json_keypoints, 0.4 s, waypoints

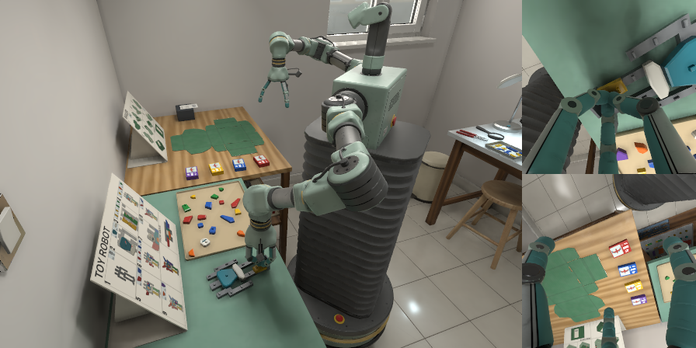R 441 -101 310, 0 0 -100, 0 100 0, 142, tips 0 -82 147, 71 41 147, -71 41 147. L 118 537 39, 0 1 -100, 46 89 1, 0, tips 0 5 145, 6 -3 146, -4 -4 146. Base. Camera -230 1049 748, 47 -70 -54, -83 -55 -1
{"right": {"points": [441.6, -100.7, 430.2, 441.1, -181.8, 310.2, 441.4, -19.7, 310.1], "thumb": [0.0, -81.8, 146.7], "index": [70.7, 40.8, 146.7], "middle": [-70.7, 40.8, 146.7]}, "left": {"points": [117.9, 536.1, 158.9, 122.9, 545.9, 38.9, 113.8, 528.2, 38.8], "thumb": [0.0, 4.9, 145.3], "index": [6.2, -2.9, 145.7], "middle": [-3.6, -4.1, 146.0]}, "base": [0.0, 0.0, 0.000]}

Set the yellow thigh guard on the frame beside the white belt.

{"right": {"points": [441.5, -101.3, 430.1, 440.9, -182.4, 310.1, 441.3, -20.3, 310.0]}, "left": {"points": [115.6, 536.0, 189.0, 129.8, 563.2, 68.9, 101.3, 508.1, 69.1], "thumb": [0.0, -20.6, 127.3], "index": [-25.8, 15.1, 116.7], "middle": [27.8, 15.9, 115.5]}}
